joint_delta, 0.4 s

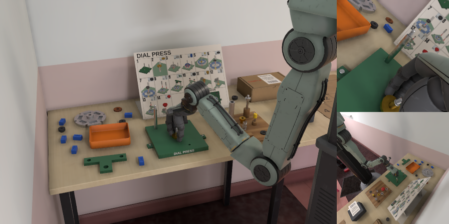R joints -14 5 120 -13 -88 18, 586 95 817, 0 0 -100, 99 -13 0, 31, tips 20 30 149, 31 80 150, 8 81 150, -14 52 67. Torso joints 578. Base. Camera -472 768 1588, 76 -46 -47, -52 -85 -1

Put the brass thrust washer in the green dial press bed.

R500501501500499500485t501515497i499492498m500492497r500500500 B500500500
